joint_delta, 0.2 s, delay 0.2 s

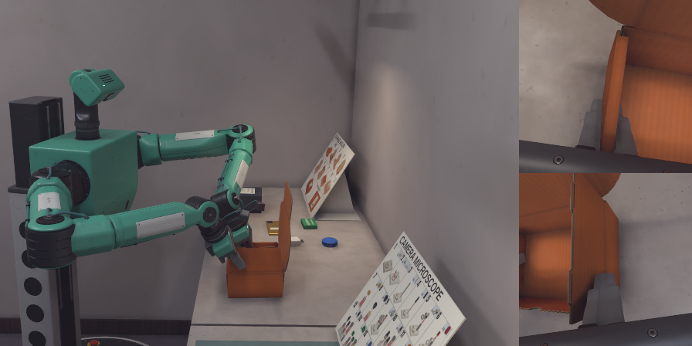R joints 92 61 -91 114 -93 54 -146, 606 -221 110, 40 43 -81, 39 -88 -27, 0. L joints 98 17 -110 106 63 -79 109, 595 29 22, 47 13 -87, 24 -97 -2, 9. Torso joints 477. Base. Camera 968 -1653 757, -21 94 -26, 98 22 2

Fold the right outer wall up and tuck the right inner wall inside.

R534404481403482537520535 L501499499501499499499491 B500500500
